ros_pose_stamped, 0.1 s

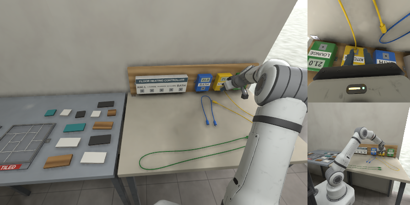R 797 -96 81, 61 16 -78, -46 87 -17, 29. Base. Head 14 40. Camera 6 171 558, 74 19 -64, 24 -97 0
pose: {position: {x: 0.7973, y: -0.0961, z: 0.0809}, orientation: {x: -0.251, y: 0.909, z: -0.002, w: 0.332}}
gripper: {position: 0.0287}
base: {forward: 0.0000, left: 0.0000, turn_left: 0.000}
head: {pan: 0.246, tilt: 0.699}

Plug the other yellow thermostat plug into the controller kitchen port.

pose: {position: {x: 0.7650, y: -0.0913, z: 0.0847}, orientation: {x: -0.350, y: 0.880, z: 0.072, w: 0.314}}
